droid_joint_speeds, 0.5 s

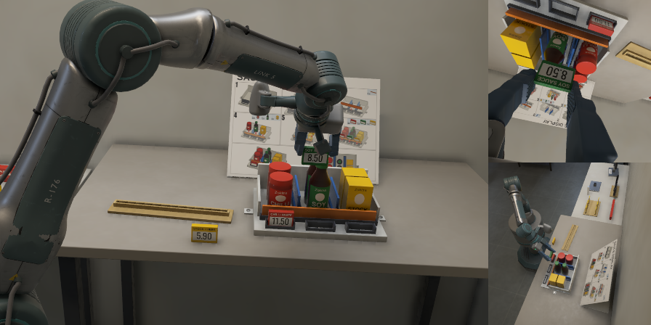R joints 88 21 87 43 54 -76, 194 -639 198, 56 -35 -75, 53 85 1, 55. Torso joints 22. Base. Camera -615 10 581, 78 -49 -38, -51 -86 5

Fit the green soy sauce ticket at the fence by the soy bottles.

[0.12, 0.18, 0.27, 0.39, -0.21, -0.61, 0.47, 0.000, 0.000, 0.000, 0.000]
